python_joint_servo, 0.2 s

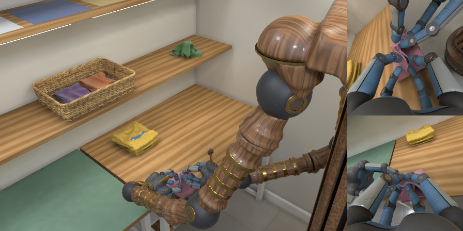R joints -36 -13 -11 89 -74 -36 -121, 553 69 111, 91 17 -37, -26 -46 -85, 4, tips 0 -13 180, 11 -2 179, -7 11 179, -16 1 182. L joints 57 22 -71 60 86 -76 -5, 586 120 61, 0 -87 -50, -98 -11 18, 31, tips 0 26 179, 25 0 180, 0 -25 180, -25 0 179. Torso joints 581. Base. Camera -220 915 1196, 59 -59 -55, -72 -70 -3
right.servo_j([-0.629, -0.219, -0.191, 1.554, -1.283, -0.631, -2.118])
right.gripper.move(0.004)
right.move_thumb(0.000, -0.013, 0.180)
right.move_index(0.011, -0.002, 0.179)
right.move_middle(-0.007, 0.011, 0.179)
right.move_ring(-0.016, 0.001, 0.182)
left.servo_j([0.998, 0.388, -1.239, 1.039, 1.493, -1.328, -0.089])
left.gripper.move(0.031)
left.move_thumb(0.000, 0.026, 0.179)
left.move_index(0.025, 0.000, 0.180)
left.move_middle(0.000, -0.025, 0.180)
left.move_ring(-0.025, 0.000, 0.179)
torso.move(0.581)
base.move(0.000, 0.000, 0.000)

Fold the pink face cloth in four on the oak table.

right.servo_j([-0.629, -0.219, -0.191, 1.553, -1.284, -0.632, -2.117])
right.gripper.move(0.000)
right.move_thumb(0.000, 0.005, 0.170)
right.move_index(-0.011, 0.000, 0.165)
right.move_middle(0.000, -0.012, 0.164)
right.move_ring(0.013, 0.000, 0.164)
left.gripper.move(0.021)
left.move_thumb(0.000, 0.021, 0.178)
left.move_index(0.019, 0.000, 0.179)
left.move_middle(0.000, -0.018, 0.179)
left.move_ring(-0.019, 0.000, 0.178)
